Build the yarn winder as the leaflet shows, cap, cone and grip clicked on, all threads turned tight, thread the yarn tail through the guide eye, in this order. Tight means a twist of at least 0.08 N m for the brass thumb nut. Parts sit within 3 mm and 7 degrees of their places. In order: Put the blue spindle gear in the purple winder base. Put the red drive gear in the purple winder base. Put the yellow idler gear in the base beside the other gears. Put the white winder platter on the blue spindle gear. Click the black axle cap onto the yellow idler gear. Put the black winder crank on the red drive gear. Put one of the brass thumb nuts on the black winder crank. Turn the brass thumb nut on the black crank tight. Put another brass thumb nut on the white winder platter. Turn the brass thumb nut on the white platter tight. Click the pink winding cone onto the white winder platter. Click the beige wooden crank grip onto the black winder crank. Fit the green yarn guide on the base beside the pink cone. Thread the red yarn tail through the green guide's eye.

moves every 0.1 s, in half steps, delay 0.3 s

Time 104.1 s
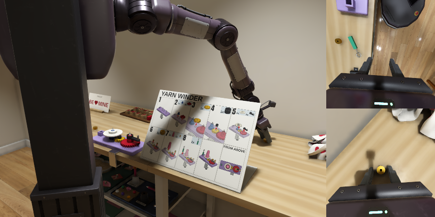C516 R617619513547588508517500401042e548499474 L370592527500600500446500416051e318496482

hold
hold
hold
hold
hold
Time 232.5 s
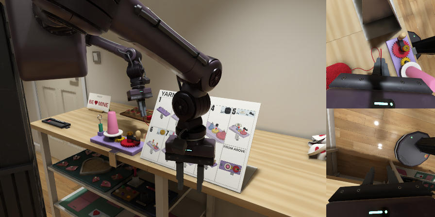C516 R512591380500600500404500529035e473486328 L473591524517594470414500449001e397497571

B500500503
B499499513
B498497529
B497496544
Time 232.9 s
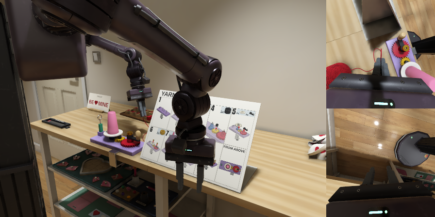C516 R512591380500600500404500529035e473486328 L473591524517594470414500449001e397497572

B496495555
B495494563
B495493568
B495493568
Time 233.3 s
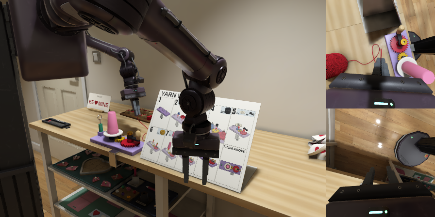C516 R517591390500600500402500518035e481486333 L463591529520594472419500441001e386497569

B496494564
B497495556
B497496545
B498497531
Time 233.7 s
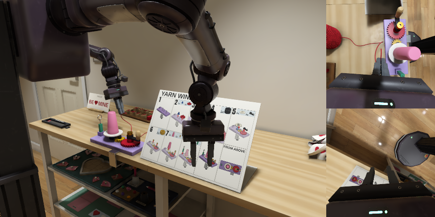C516 R525591414500600500400500495035e505486352 L440591537526594477435500424001e353497557

B499499516
hold
hold
hold
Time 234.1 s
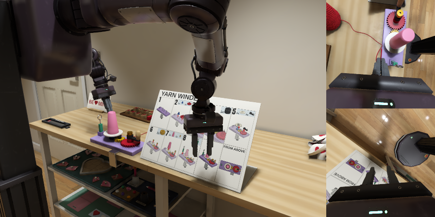C516 R527591426500600500401500485035e513486362 L430591539528594480443500418001e341497550

hold
R474488520503496502500 L487502520
R449476546506490505497 L471504544
R430470565507488508500 L454508560
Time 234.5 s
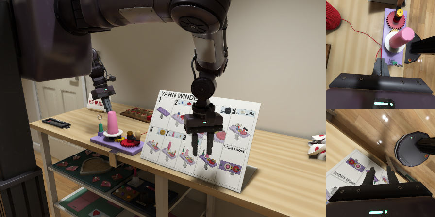C516 R527591426500600500401500485035e513486362 L430591539528594480443500418001e341497550

R419466576510486510500 L436512560
R415468581511484511500 L422516523500502500500
R415470581513484510500 L417516476
R414474578513484510500 L435512440
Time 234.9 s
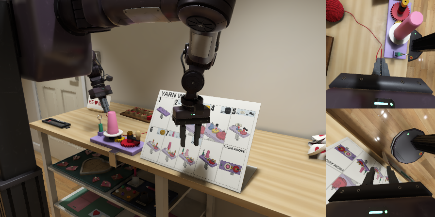C516 R515587437495600505403496478035e516485365 L423592549528594480443499418001e338496549

R414478578513484510496 L462508422
R415480581513484510500 L495504438
R414484582514484508500 L520502465
R415488584514486508500e520496601 L519500485
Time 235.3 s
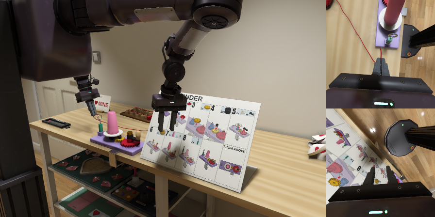C516 R494580457486598513407492464028e526484383 L407596541528594480443500418001e324493541

R414488582514486508497
R413488580514484508500
R412490581515484507500 L495498496501500498500
R413492580515486507500
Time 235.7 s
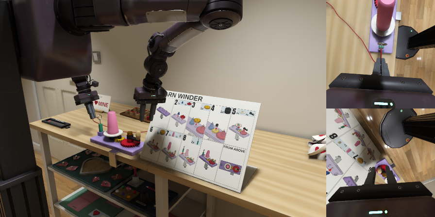C516 R475577476478595521413490452025e530484406 L410596536528594480442499418001e326494542

R413496580515486507497e483516598
R416498582515486507500e474516596
R416500582515486507500e468518591
R416502579516486505500
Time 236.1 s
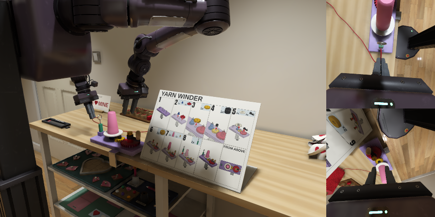C516 R455576495470591528419492441022e528488428 L409596536528594480443500418001e325494542

R416506579516486505500
R421514576516488505500 L500498497
R429520569516488505500e455528559
R456530544513492503500
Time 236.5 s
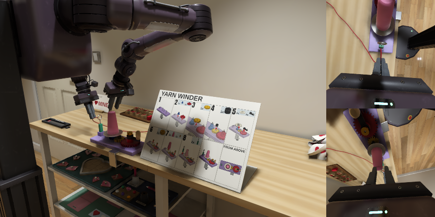C516 R438576512464587533426495433022e522491444 L409596536528594480442500418001e325494542

R483536519507496501500
R498526503
hold
hold
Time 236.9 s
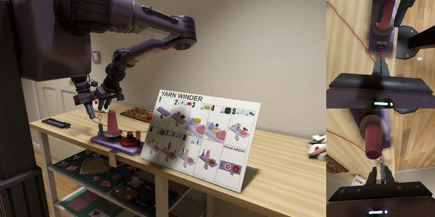C516 R424583525459582539432500427022e511499457 L409596536528594480443500418001e325494542

hold
R501498498502500501500
hold
R501500496 L502498497
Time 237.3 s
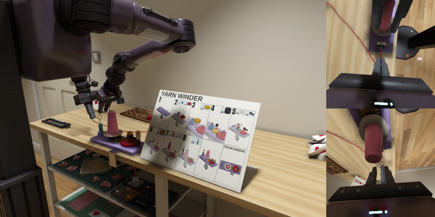C516 R424584525459582539431500427022e511500457 L409596536528594480442500418001e325494542

L504496495
hold
hold
hold
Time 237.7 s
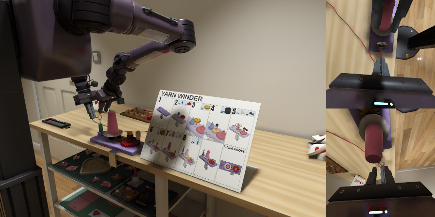C516 R424584525458582539432500427022e512500457 L409596536528594480443500418001e325494542

L505494491502500501500
R501500498 L511490483
R498512499 L515490484
R494526501 L515492487
R495532504 L515494487
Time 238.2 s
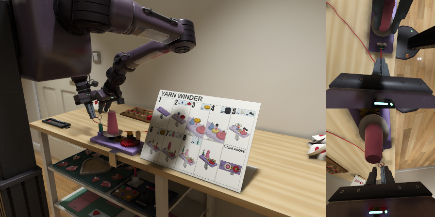C516 R424584525458582539431500427022e512500457 L410596535528594481443500418001e326494542

R495530504 L515494487
R493524502 L515494487
R494518501 L513494487e518502509
R497510498 L507496491e514496508
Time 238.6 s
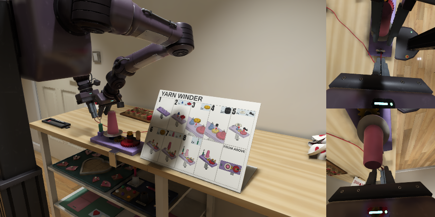C516 R424589526458582539432500427022e510504458 L413594532528594481442500418001e328495543

Le508500503
hold
R500500497500500500478
hold
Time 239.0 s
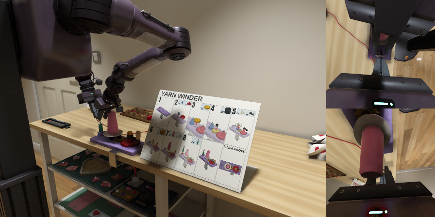C516 R423594527458582539432500427022e508506458 L416593531528594481442500418001e330495545

hold
hold
hold
hold
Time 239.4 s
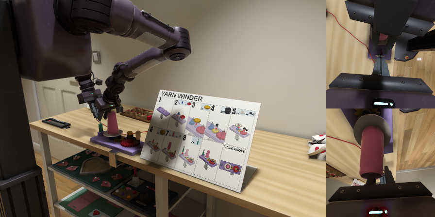C516 R423594527458582539431500427022e508506458 L416593531528594481442500418001e330495545

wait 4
R501496496
R502496494
hold
hold
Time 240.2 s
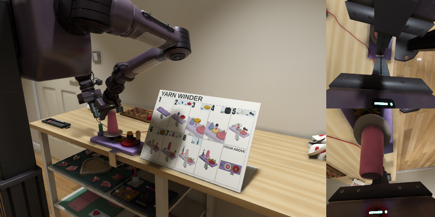C516 R422594527458582539431500427000e508506458 L416593530528594481442500418001e330495545

hold
L498500499500500500515
hold
hold
hold
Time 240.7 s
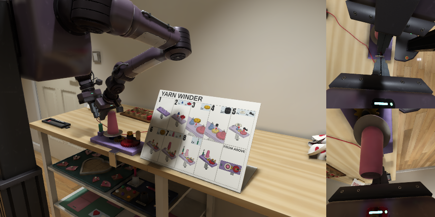C516 R423594526458582539432500427000e508506458 L416593530528594480442500418001e330495545

hold
R501498498
L493486502
L481466511
